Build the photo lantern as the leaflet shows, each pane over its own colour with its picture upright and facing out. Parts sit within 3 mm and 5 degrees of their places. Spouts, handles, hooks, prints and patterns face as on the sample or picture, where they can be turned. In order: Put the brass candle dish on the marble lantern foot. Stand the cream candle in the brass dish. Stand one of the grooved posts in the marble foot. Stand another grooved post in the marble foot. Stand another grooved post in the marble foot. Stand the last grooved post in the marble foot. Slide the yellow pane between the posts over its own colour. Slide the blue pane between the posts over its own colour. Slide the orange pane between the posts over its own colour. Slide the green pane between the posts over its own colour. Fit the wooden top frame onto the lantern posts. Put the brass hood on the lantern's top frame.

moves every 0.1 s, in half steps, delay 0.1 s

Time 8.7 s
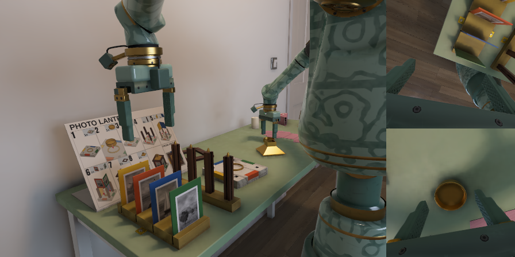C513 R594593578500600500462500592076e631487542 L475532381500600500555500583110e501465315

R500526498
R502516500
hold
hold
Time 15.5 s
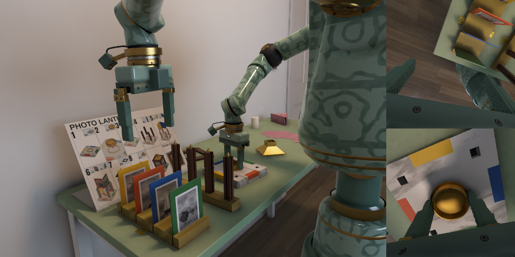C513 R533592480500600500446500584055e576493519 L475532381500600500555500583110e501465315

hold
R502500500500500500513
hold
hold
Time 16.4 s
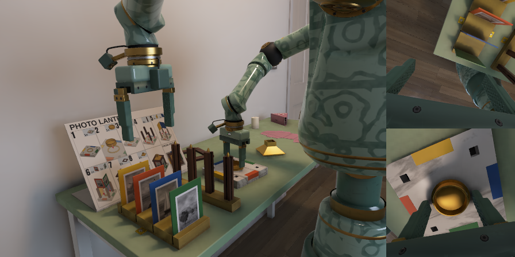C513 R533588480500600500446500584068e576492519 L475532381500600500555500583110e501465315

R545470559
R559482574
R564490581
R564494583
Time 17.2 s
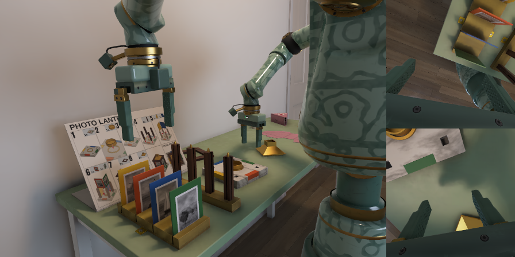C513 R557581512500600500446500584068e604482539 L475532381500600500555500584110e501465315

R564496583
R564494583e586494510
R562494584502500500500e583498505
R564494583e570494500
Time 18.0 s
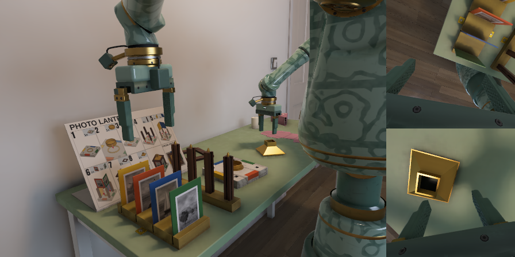C513 R585579549500600499446500584068e638477543 L475532381500600500555500583110e501465315

R564494583
R564494583502500500500
R562494582
R559494578
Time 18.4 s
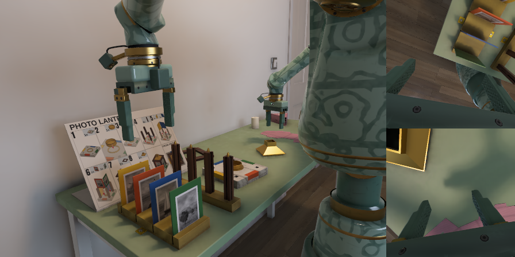C513 R599578568500600500447500585068e647476541 L475532381500600500555500583110e501465315

R556496570
R542496554
R526496537
R514498519
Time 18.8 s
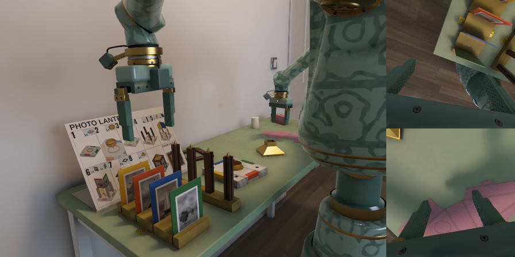C513 R609577582500600499446500584068e649477541 L475532381500600500555500583110e501465315

hold
hold
hold
B500498501
B499494504
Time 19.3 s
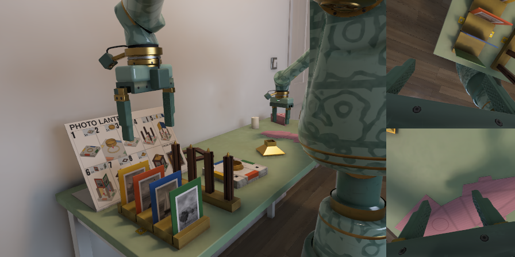C513 R610577583500600500446500584068e648477541 L475532381500600500555500584110e501465315

R500500502 B499488508
B498481512
B497474516
B497469520
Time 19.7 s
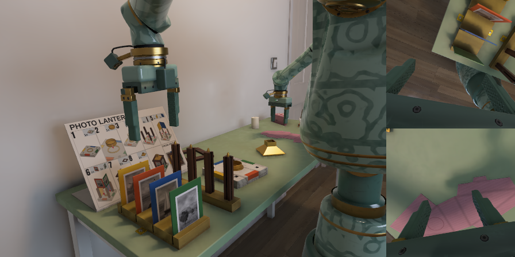C513 R609576587500600500445500583068e649477546 L479532382500600500553499585110e507465316

B497464523
B496460526
B496456528
B496454529
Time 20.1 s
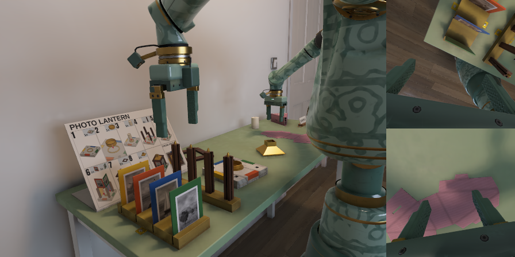C513 R607577600500600500439500579068e649477561 L491532386500600500547499588110e523465322

B496452530
B496451531
B496452532
B496453531
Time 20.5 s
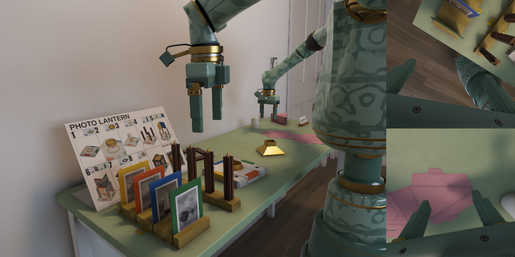C513 R602577616500600500432500573068e647477582 L507532392500600500539500592110e545465332

B496455529
B496457527
B496461525
B497466522
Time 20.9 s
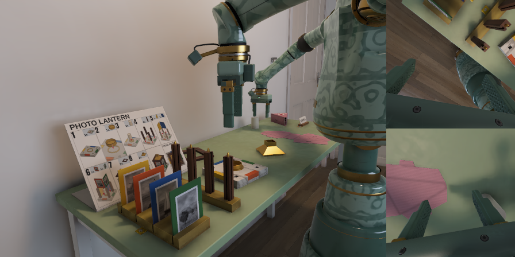C513 R596577631500600500425500567068e644477601 L521532400500600500530500595110e565465343

B498471518
B498477515
B498483511
B499489507
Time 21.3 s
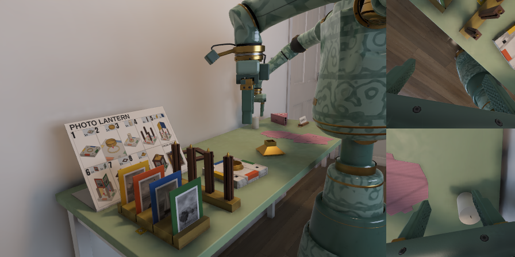C513 R591577641500600500422500562068e641477613 L530532406500600500524500597110e577465351

hold
hold
hold
hold
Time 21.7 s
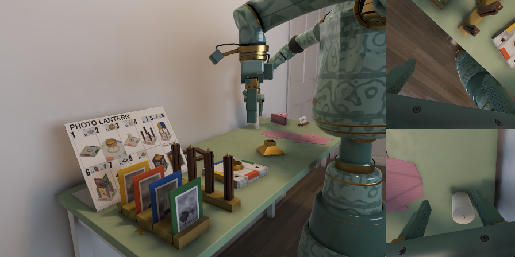C513 R590577643500600500421500561068e640477616 L532532407500600500523500597110e579465353

hold
hold
hold
hold
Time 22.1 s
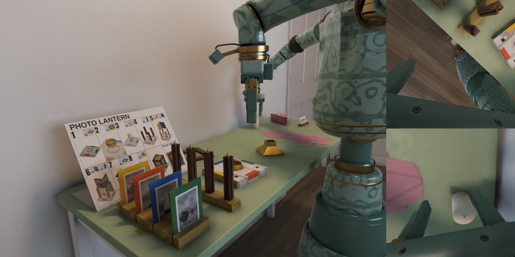C513 R590577643500600500421500561068e640477616 L532532407500600500523500597110e579465353

R506496515
R514494531
R517492542
R518490548
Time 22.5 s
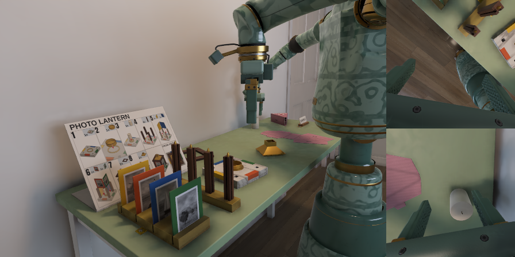C513 R591576646500600500421500561068e640478616 L532532407500600500523500597110e579465353

R515490541
R511494527
R508496513
hold
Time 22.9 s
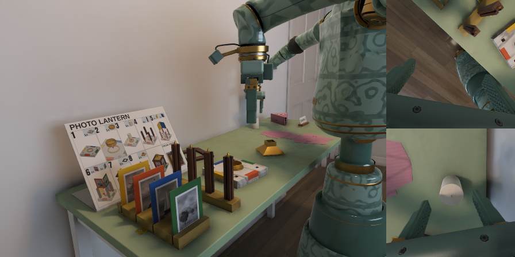C513 R594574655500600499421500561068e639479616 L532532407500600500523500597110e579465353

hold
R500500500
R500502500
R500516500
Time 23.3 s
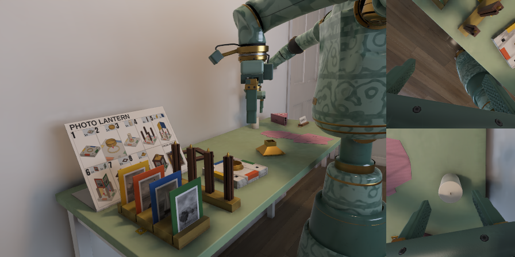C513 R594574655500600500421500561068e639479616 L532532407500600500523500597110e579465353

R500534500
R502546500
R502548500502498500500
R502538500
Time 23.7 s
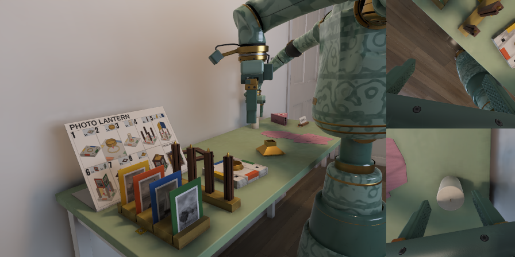C513 R594582656500600500421500561068e636483615 L532532407500600500523500597110e579465353

R500524500500500500500
R500514500
R500510500
R500506498
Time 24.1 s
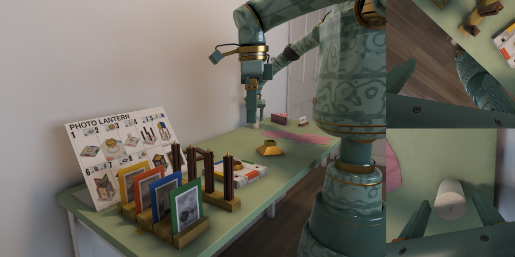C513 R594587656500600500420500561068e632488613 L532532407500600500523500597110e579465353

hold
hold
R500498500500500500460
R500498500500500500460
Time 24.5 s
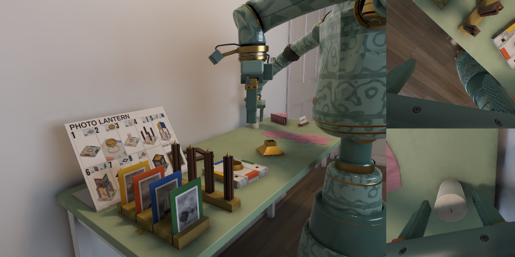C513 R594588655500600500420500560065e632488613 L532532407500600500523500597110e579465353

R500500500500500500460
R502500500500500500490
R502500500500500500490
R500500500500500500490
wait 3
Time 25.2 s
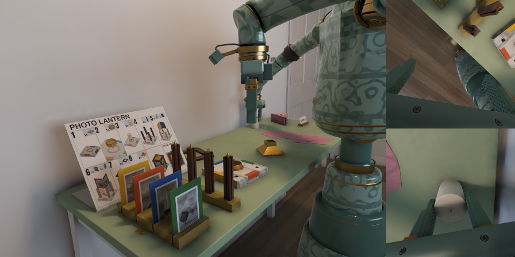C513 R594588655500600500420500560045e632488613 L532532407500600500523500597110e579465353

hold
R500474500
R500452496
R491446471
R481454442500498500500e534452512
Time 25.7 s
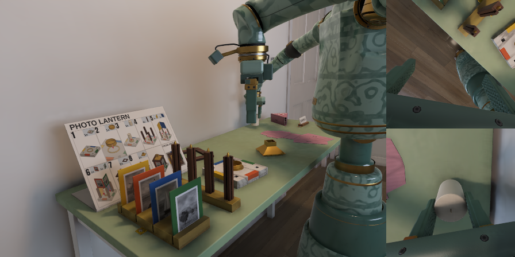C513 R594581654500600500420500561045e635484614 L532532407500600500523500597110e579465353

R471470419500496500500
R465486403498496500500
R464494399498496500500
R464496399
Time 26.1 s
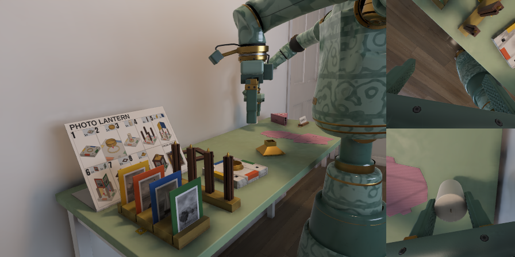C513 R587576636500600501419500559045e641476616 L532532407500600500523500597110e579465353

R464496397498498500500
R464496397498496500500
R464496399e461500496
R464496399500498498500
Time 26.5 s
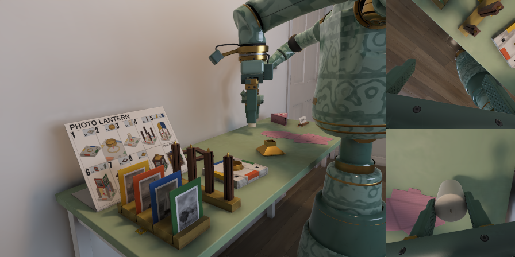C513 R580575613500600500418499557045e638476616 L532532407500600500523500597110e579465353

R464496399500498498500
R464496399498496500500
R464496399
R464496399500498500500
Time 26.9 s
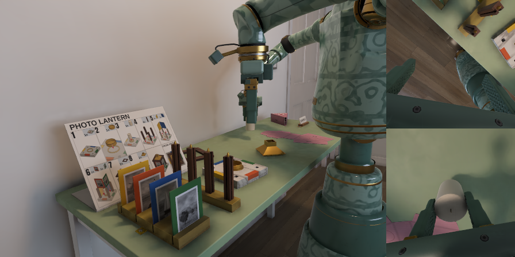C513 R572575591500600500416500555045e628477614 L532532407500600500523500597110e579465353

R464496399500498500500e431506476
R466496399498496500500e428506470
R464496399e427508464
R464496399500498500500e425508456
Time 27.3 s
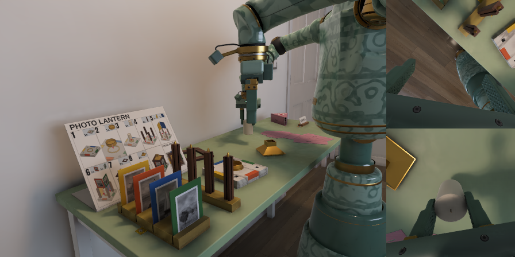C513 R564574569500600500415500553045e613479608 L532532407500600500523500597110e579465353

R466496399500498500500
R464496399498496500500
R464496399
R467494401500498500500
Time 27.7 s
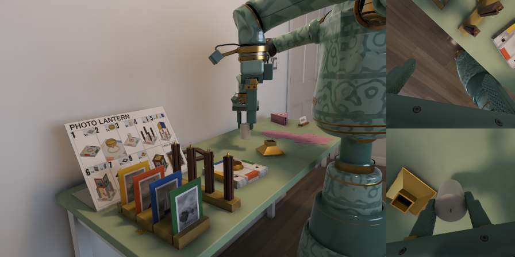C513 R556574546500600500414500551045e596481597 L532532407500600500523500597110e579465353

R465494401500496500500
R464496399
R464496399
R465496401500496500500
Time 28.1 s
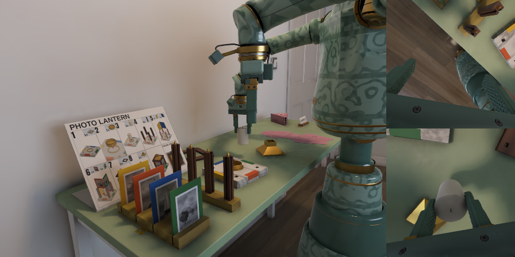C513 R548573524501600500413500550045e583484581 L532532407500600500523500597110e579465353

R465496401
R467496401498498502500
R464494399498498502500
R465494401500496502500e476506400
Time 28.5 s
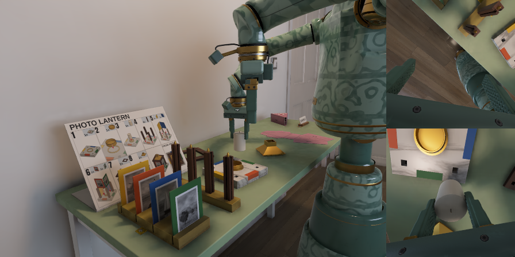C513 R541572502501600500412500548045e574487561 L532532407500600500523500597110e579465353

R467496407e484506399
R470498417498498500500
R479508444498498500500
R489518471
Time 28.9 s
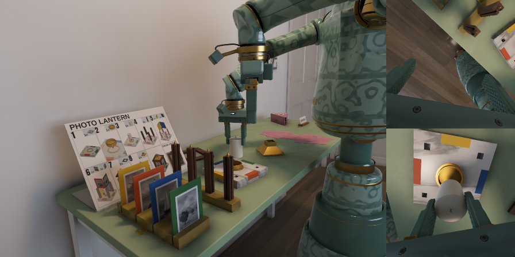C513 R534572482501600500411501546045e571489539 L532532406500600500523500597110e579465353

R495514491
hold
hold
hold
hold
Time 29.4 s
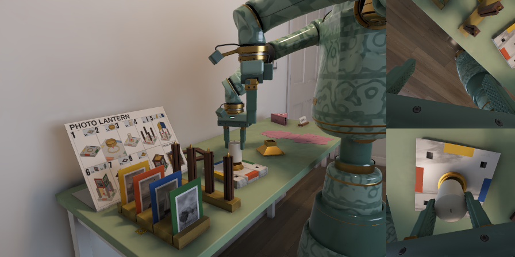C513 R533574480500600500411500546045e572491534 L532532407500600500523500597110e579465353

hold
R500500502
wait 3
R500500502
R498504502
R496508500
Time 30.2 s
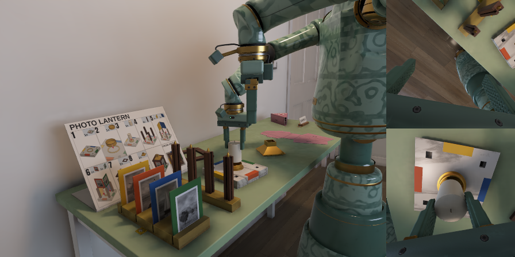C513 R533575480500600500411500546045e572492534 L532532407500600500523500597110e579465353

R498508500
R500508500
R500510500
R500510500
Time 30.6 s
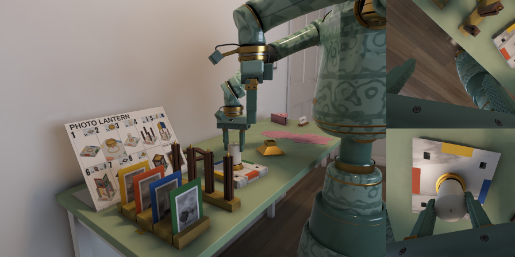C513 R532577480501600500411500546045e573493533 L532532407500600500523500597110e579465353

R500508500
R502508500
R502510500
R500510500
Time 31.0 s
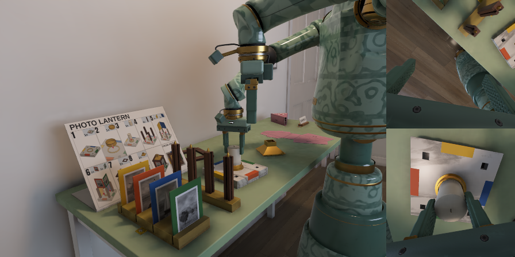C513 R532579480500600500411500546045e574495532 L532532407500600500523500597110e579465353

R500508500
R502510500
R500500500
hold
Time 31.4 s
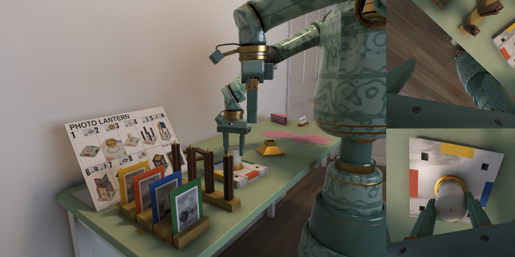C513 R532580480500600501411499546045e574495531 L532532407500600500523500597110e579465353

hold
hold
hold
hold
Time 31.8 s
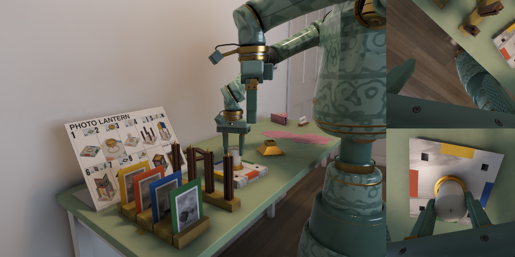C513 R532580480500600500411500546045e574496531 L532532407500600500523500597110e579465353

R502498502500500500517 L491516511500510500460
R502496502 L481534524500524500460
R500474500 L472550539500534500460
R502452504 L465562546500542500473
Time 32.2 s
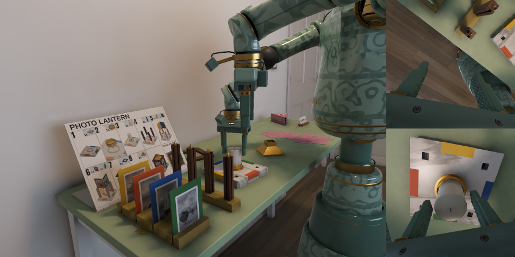C513 R532579480500600500411500546062e574495531 L529537410500600500535500594070e575465355

R509440523 L463566548500546502500
R516444549 L467562546500542502500
R525472576 L476546537500532502500
R533502597 L483528524500522502500
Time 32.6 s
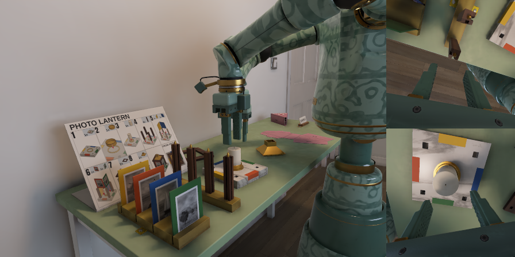C513 R534568487500600500411500546062e571488542 L521551420501600500562500578043e563469366

R536514605e520490600 L491514511500512502500
R536516605 L498504504
R536516605
R536516605
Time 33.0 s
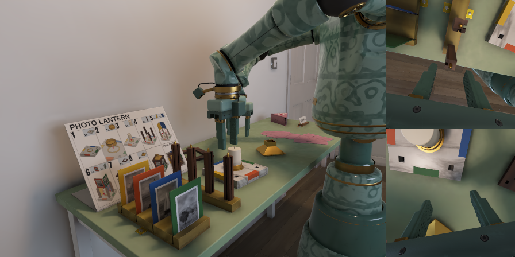C513 R542571510500600500411500546062e575485564 L519554422500600500568500573043e560472369

R536516605
R536516605502500500500
R534516603
R534516603
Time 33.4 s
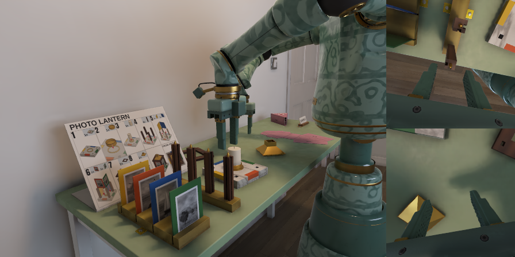C513 R549574533500600500411500546062e585485583 L519554422500600500568500573043e560472369

R534516603500500500500
R534514603
R534514603e562490551
R534514603
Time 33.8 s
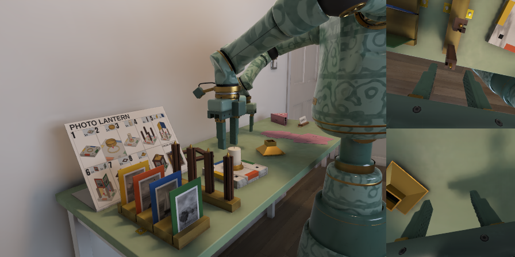C513 R556578556500600500411500546062e599485598 L519554422500600500568500573043e560472369

R533514599
R531514593
R522510572
R517506546
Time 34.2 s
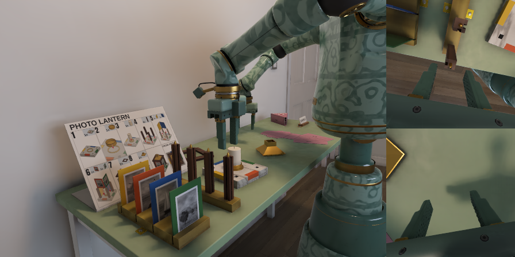C513 R563581577500600500411500546062e612483607 L519554422500600500568500573043e560472369

R509504523
hold
hold
R500498498
hold
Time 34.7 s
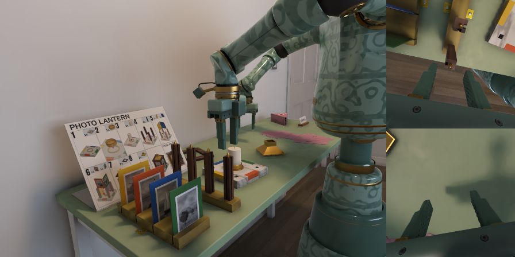C513 R565582582500600500411500546062e616483609 L519554422500600500568500573043e560472369

hold
hold
R500498498
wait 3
L500514500
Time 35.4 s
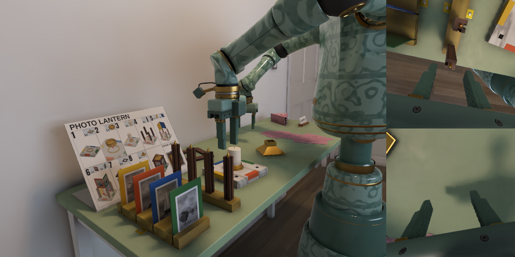C513 R564581581500600500411500546062e616483609 L519554422500600500568500573043e560472369

L500532498
L502544498
L502546500502500500500
L500536502
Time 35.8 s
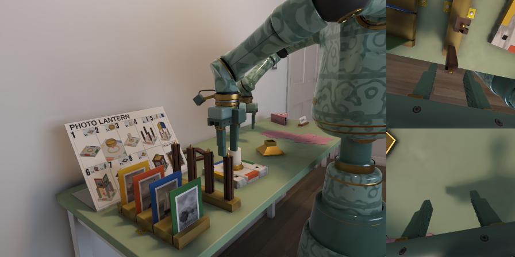C513 R564581581500600500411500546062e616483609 L519560422500600499568500573043e559474370

L500522500
L502514500
L500510500
hold
